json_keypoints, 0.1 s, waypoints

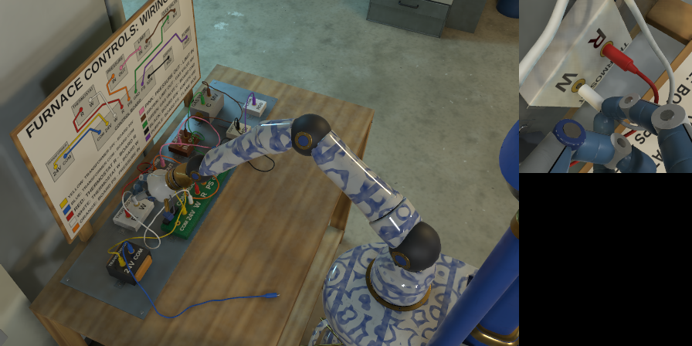R 808 35 908, 76 24 -60, 58 17 80, 12, tips 0 28 102, 7 1 143, -6 2 142. Base. Camera 138 685 2071, 26 -58 -77, -91 -41 1
{"arm": {"points": [716.5, 6.1, 980.5, 798.5, 32.1, 895.3, 816.9, 37.5, 920.6], "thumb": [0.0, 27.9, 101.6], "index": [6.9, 1.1, 142.6], "middle": [-6.5, 2.1, 142.0]}, "base": [0.0, 0.0, 0.000]}

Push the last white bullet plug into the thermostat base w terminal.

{"arm": {"points": [715.0, 5.6, 967.7, 796.4, 31.3, 881.9, 815.3, 36.9, 907.5], "thumb": [0.0, 27.8, 101.7], "index": [-6.8, -2.7, 134.4], "middle": [6.8, -2.5, 133.6]}, "base": [0.0, 0.3, 0.000]}
